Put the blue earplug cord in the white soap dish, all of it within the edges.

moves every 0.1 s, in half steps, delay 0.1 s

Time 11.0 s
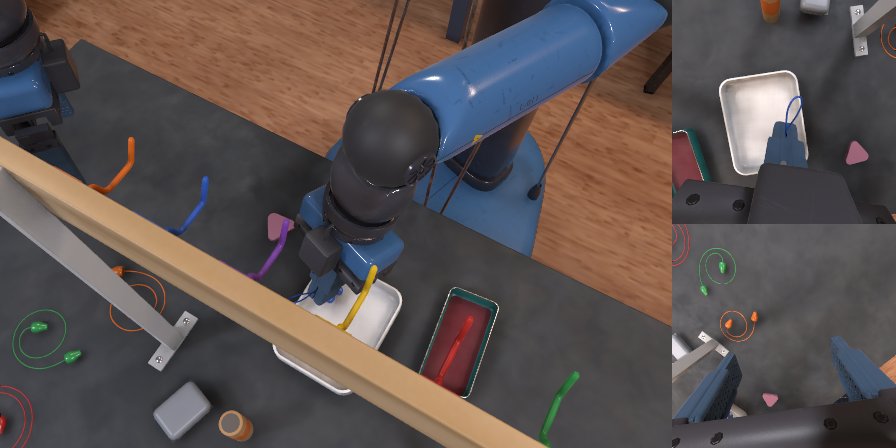C564 R425624330496599491465507593094e474578400 L492648297473594477435500576000e572595358

L522542483
L519542485
L514536488
L507528493
L505518497
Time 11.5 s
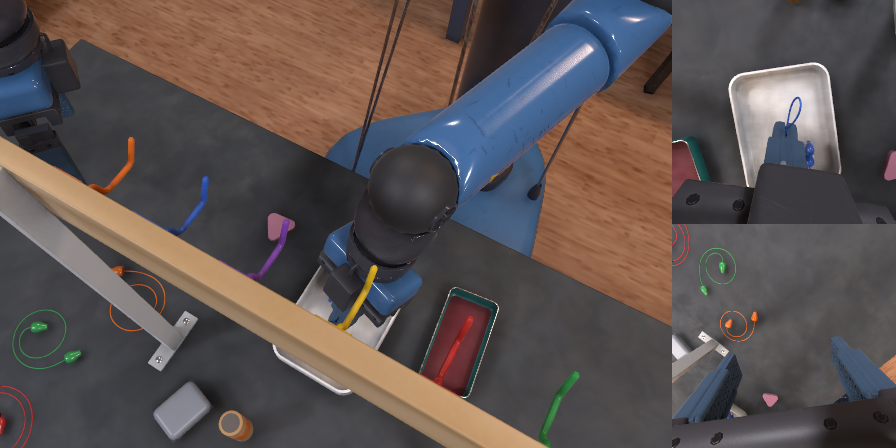C564 R425624330496599491465507593094e474578400 L497659293473594478435500576000e573595358

L502510499
L500506500
L500502500
hold
hold
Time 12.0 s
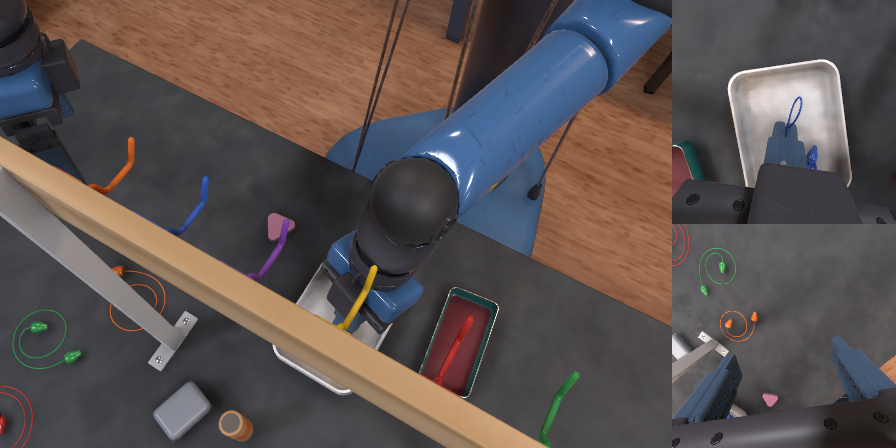C564 R425624330496599491465507593094e474578400 L498663292473594477435500576000e573595358

hold
hold
hold
hold
hold
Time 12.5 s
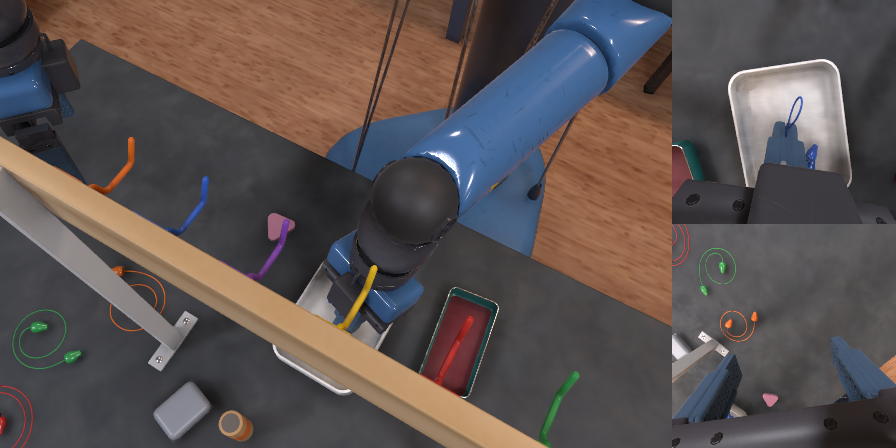C564 R425624330496599491465507593094e474578400 L498663292473594477435500576000e573595358

hold
hold
hold
hold
hold
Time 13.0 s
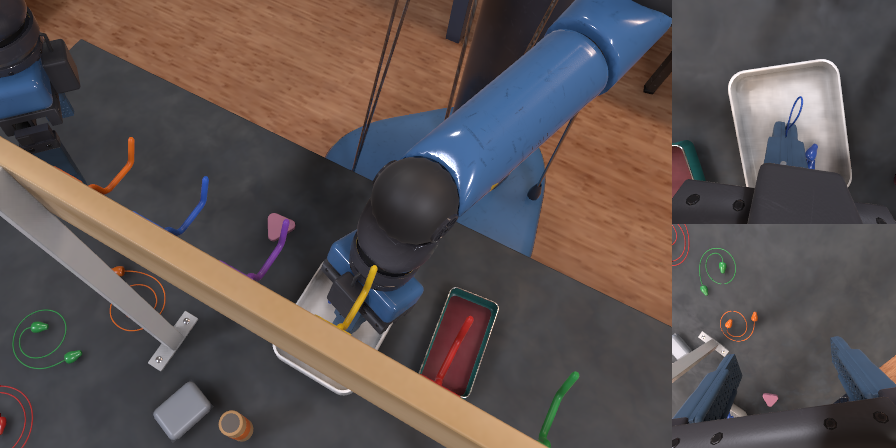C564 R425624330496599491465507593094e474578400 L498663292473594477435500576000e573595358

hold
hold
hold
L500498500500500500524
hold
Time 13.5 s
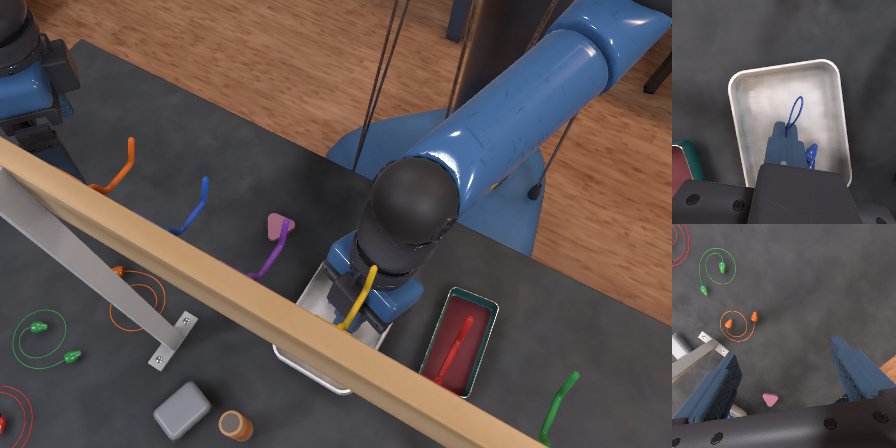C564 R425624330496599491465507593094e474578400 L498663292473594477435500576000e573595358

hold
hold
hold
L501492502
L504482502500500500521
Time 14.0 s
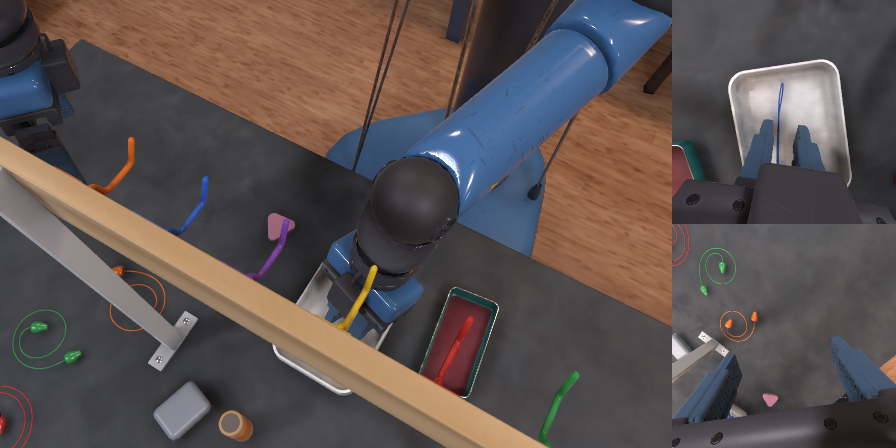C564 R425624330496599491465507593094e474578400 L498663292473594477435500576024e573595358

L507464507
L512444511500500500535
L523430521
L536424529500500500526
L543426536
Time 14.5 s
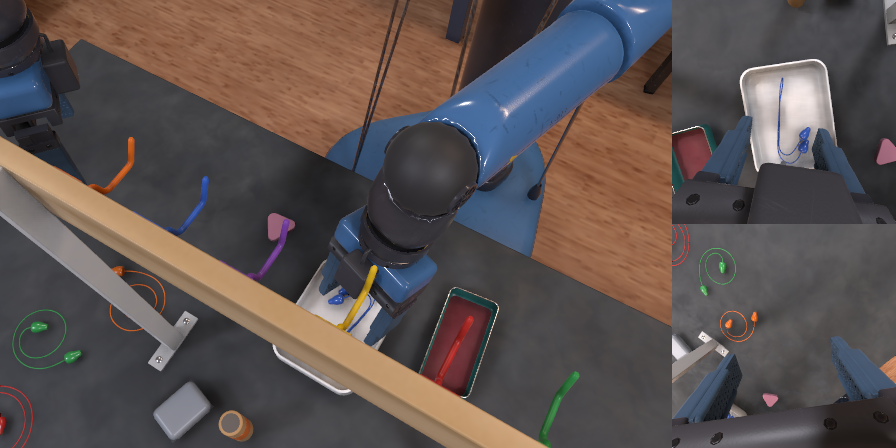C564 R425624330496599491465507593094e474578400 L501650295473594477435500576073e577595362

L547428541
L540442536
L528462524
L515480512
hold
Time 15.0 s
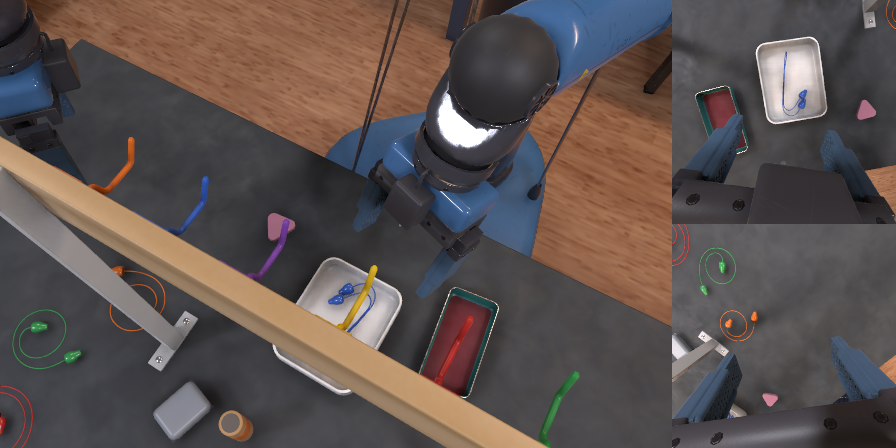C564 R425624330496599491465507593094e474578400 L512633304473593477435500576085e586594370

hold
L500500500
hold
hold
hold
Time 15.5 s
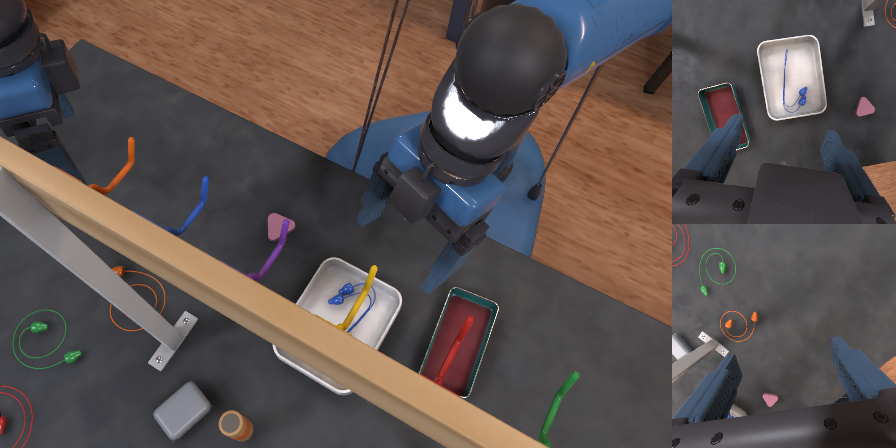C564 R425624330496599491465507593094e474578400 L512633304473594477435500576085e586594370

hold
hold
hold
hold
hold
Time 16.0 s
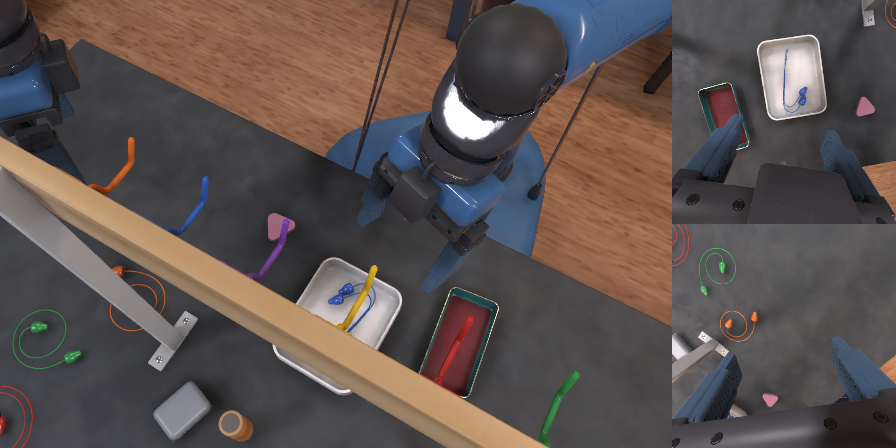C564 R425624330496599491465507593094e474578400 L512633304473594477435500576085e586594370

hold
hold
hold
hold
hold
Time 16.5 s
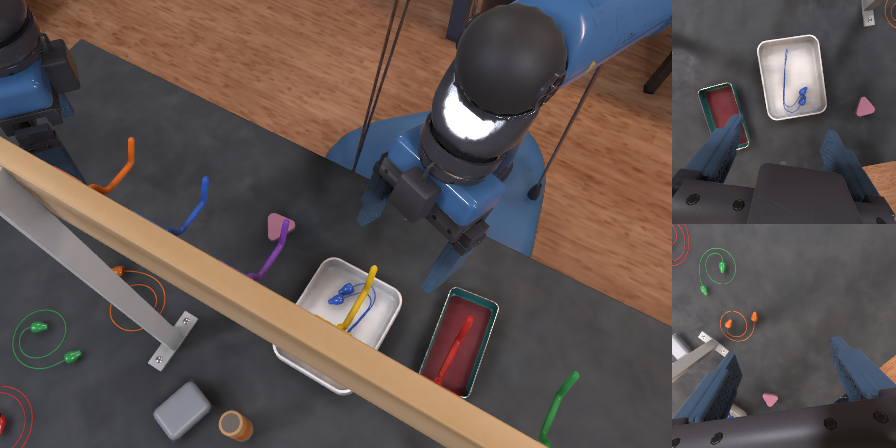C564 R425624330496599491465507593094e474578400 L512633304473594477435500576085e586594370

done
